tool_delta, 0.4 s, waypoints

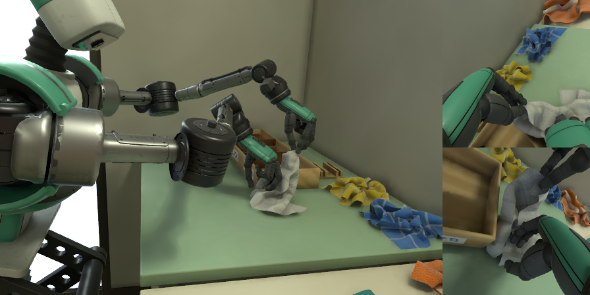R 118 336 888, -3 100 0, 98 3 -19, 30, tips 15 24 125, 24 70 125, 6 70 126, -10 40 66, -21 39 59. L 214 238 908, 0 100 0, -98 0 19, 0, tips 14 -38 125, 25 -47 125, 5 -49 125, -10 -43 56, -22 -41 51. Base. Camera 377, 1 26 97, 100 -4 0

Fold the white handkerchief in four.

R500502517500501507500t500498500i500501500m500501500r500500499l500499499 L500500499500500500500t503481493i496509497m500508496r500500500l501501501 B500500500
